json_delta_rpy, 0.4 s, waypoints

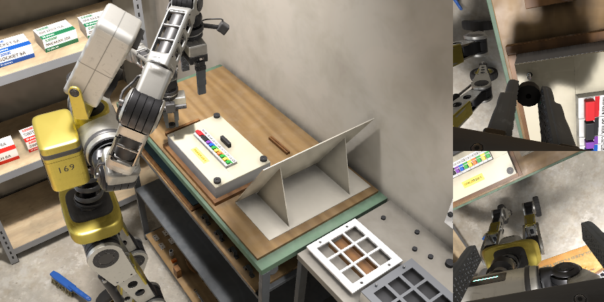R 297 -167 533, 0 0 -100, 0 -100 0, 110. L 317 178 132, 0 0 -100, 98 -21 0, 23. Base. Camera -63 -1269 1281, 28 70 -66, 92 -40 -3

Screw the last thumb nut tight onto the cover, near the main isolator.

{"right": {"position": {"x": -0.1, "y": -0.1, "z": 0.0}}, "left": {"position": {"x": 0.0, "y": -0.2, "z": -7.5}, "rotation": {"roll": 0.0, "pitch": -0.1, "yaw": 0.0}, "grip": 0.00}}
